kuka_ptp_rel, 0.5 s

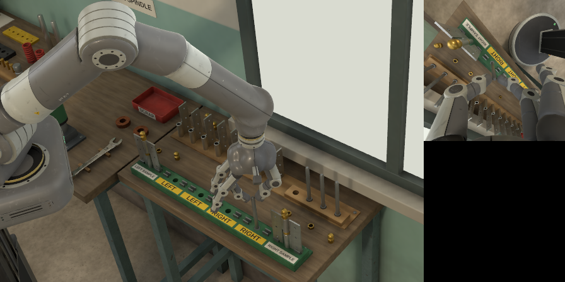R joints 33 47 29 106 -44 48 -164, 564 -84 151, -8 3 -100, -97 24 8, 10, tips 0 -17 176, 30 95 176, 0 17 178, -30 95 176. Torso joints 946. Camera 301 -1243 1365, 12 75 -65, 95 -28 -14

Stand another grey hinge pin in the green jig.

PTP_REL {A1 -4.58, A2 1.55, A3 1.65, A4 -13.95, A5 -0.21, A6 13.90, A7 -6.02}
GRIP(21.8)
SET_thumb({thumb_x 0.0, thumb_y -2.7, thumb_z 0.0})
SET_index({index_x 0.0, index_y 26.1, index_z -17.6})
SET_middle({middle_x 0.0, middle_y 2.2, middle_z 0.0})
SET_ring({ring_x 0.0, ring_y 26.2, ring_z -16.2})
